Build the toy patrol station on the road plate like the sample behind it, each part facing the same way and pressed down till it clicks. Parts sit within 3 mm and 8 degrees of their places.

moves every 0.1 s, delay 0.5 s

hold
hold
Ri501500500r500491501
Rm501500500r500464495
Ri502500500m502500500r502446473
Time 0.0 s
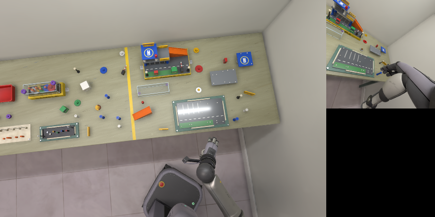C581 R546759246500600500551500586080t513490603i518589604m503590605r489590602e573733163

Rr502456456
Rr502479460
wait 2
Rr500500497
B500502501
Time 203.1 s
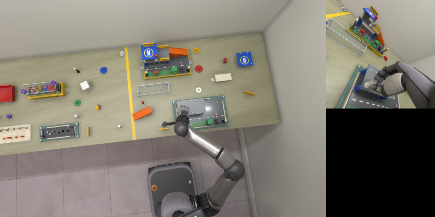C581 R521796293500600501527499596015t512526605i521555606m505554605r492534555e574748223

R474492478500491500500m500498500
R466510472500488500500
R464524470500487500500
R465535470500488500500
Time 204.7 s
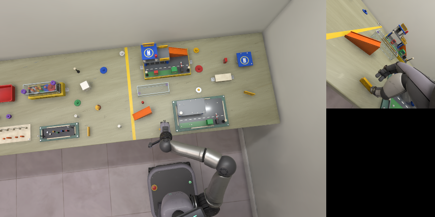C581 R496817273500600500498500600023t512522605i520557605m505557605r492534555e565748226

R501511500500500501500t500504500i500496500m500496500
R501514500t500505500i500495500m500495500
R500513500t500505500i500495500m500495500
R499508500t500505500i500495500m500495500
R499504499t500505500i500495500m500495500
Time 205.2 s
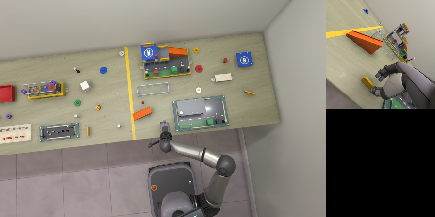C581 R496818273500600500497500600023t512522605i520557605m505557605r492534555e565749227

Rt500505500i500494500m500495500
Rt500505500i500494500m500494500
Rt500505500i500494500m500494500
Rt500502499i500498499m500499499
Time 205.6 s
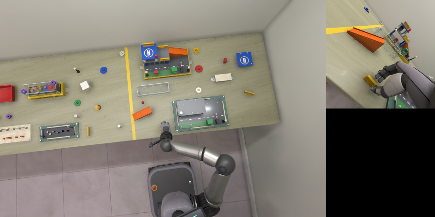C581 R496823273499600500497500600013t512526605i520552605m505552605r492534555e564751228

Rt501507497i499497498m500498498r500500499
R500498500t501512495i498496497m499497497r500500497
R500488500t502514495i498495498m499495497
R500475500t501512496
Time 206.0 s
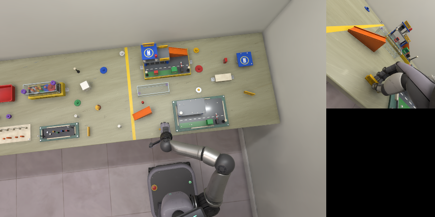C581 R496824273499600500497500600003t512530605i520546606m505546606r492534555e564751228

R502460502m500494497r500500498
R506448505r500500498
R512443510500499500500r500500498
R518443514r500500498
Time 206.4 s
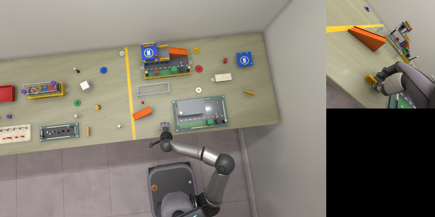C581 R496823273499600500497500600002t512532604i520546605m505546605r492534554e565750228

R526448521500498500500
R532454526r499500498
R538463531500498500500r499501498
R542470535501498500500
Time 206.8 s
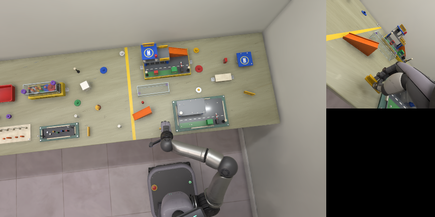C581 R497812274499600500497500600001t512532604i520546606m505546605r492534551e567747225

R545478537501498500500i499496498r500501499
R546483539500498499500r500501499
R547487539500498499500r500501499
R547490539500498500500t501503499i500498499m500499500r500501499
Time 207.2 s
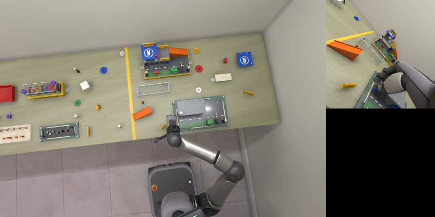C581 R506793281499600500495500600000t513537603i519544605m505543604r492534549e574746221

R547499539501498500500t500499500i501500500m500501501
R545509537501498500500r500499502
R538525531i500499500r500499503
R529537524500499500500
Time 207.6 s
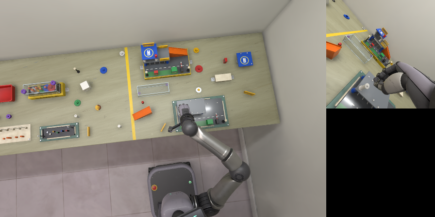C581 R522784294499600500493500600000t513537603i519543605m505543604r491535548e581750221

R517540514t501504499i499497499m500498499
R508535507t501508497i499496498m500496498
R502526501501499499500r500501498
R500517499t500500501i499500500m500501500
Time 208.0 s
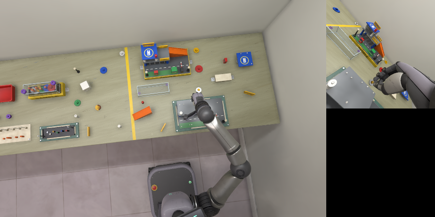C581 R539783308499600500490500599000t513536603i520544605m505544604r491536547e584755224

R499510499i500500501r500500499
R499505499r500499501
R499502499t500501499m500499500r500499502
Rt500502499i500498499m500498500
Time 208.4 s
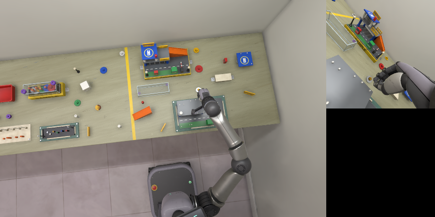C581 R547796315499600499489501599000t513536603i520543605m505543604r491535550e587762226

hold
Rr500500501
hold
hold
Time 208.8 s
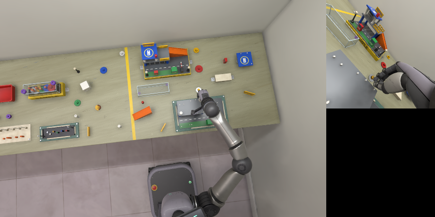C581 R547801315499600500488500599000t513536604i520544606m505545604r491535548e588763226

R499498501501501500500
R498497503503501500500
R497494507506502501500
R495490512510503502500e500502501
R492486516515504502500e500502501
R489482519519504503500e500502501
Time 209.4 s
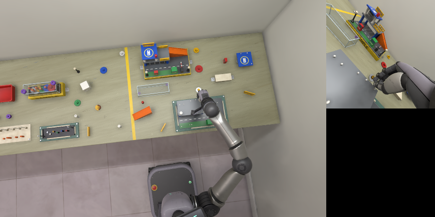C581 R547801315499600500488500599000t513536603i520543605m505544605r491535551e588763226

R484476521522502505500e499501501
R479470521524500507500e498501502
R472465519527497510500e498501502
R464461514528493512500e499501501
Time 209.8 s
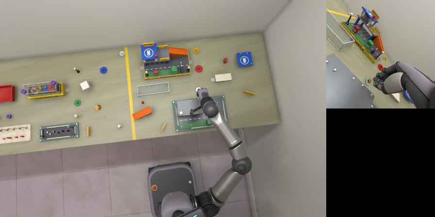C581 R546799319498599511492489599000t513536603i520543605m505544605r491535551e588764227

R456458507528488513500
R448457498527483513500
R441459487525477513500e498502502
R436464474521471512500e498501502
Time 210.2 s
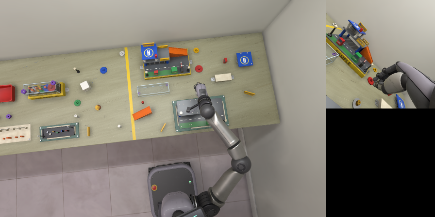C581 R541790327492593535495464593000t513536603i520543605m505544605r491535551e587764227

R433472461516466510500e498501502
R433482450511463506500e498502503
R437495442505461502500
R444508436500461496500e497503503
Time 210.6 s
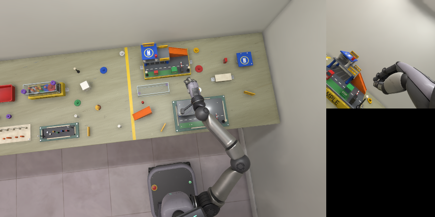C581 R521773330467571563489431571000t513536603i520543605m505544605r491535551e586765228

R453520434496463490500e497503503
R464531436492467483500e496502503
R476539441489473478500e497502503
R487544448488479474500e497502503
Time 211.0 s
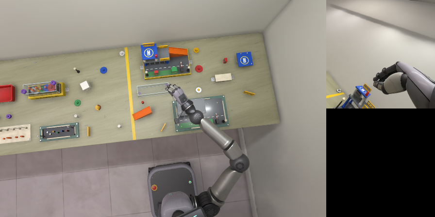C581 R496765314436557551468420550000t513536603i520543605m505544605r491535551e585764229

R498546457489485472500e497502503
R505545466491491471500e497501502
R511542476492497471500e497502502
R515536484494501472500e497502502
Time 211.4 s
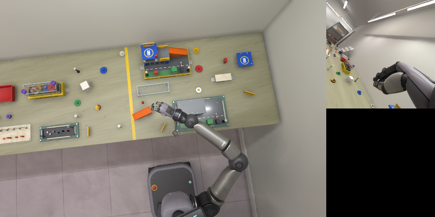C581 R482773293430569521441428537000t513536603i520543605m505544605r491535551e585765230

R518530491496505475500e498501502
R518525496499507478500e498500501
R517519499501508481500e498500501
R515514501501508484500e498501501
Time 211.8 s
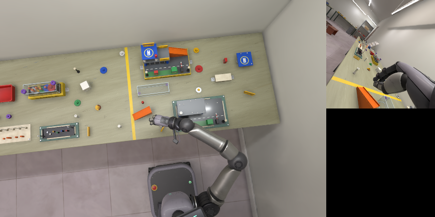C581 R483792276460591499413462533000t513536603i520543605m505544605r491535551e584766230

R512509503502508488500e498500501
R509506503502506491500e499500501
R505504501501504494500e499500501
hold
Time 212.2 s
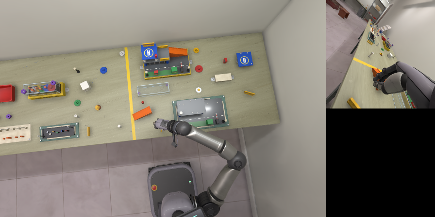C581 R490802274484599497409486539000t513536603i520543605m505544605r491535551e583766231

hold
hold
R499510499
R499520500t500499500i500501500m500502500r500499501
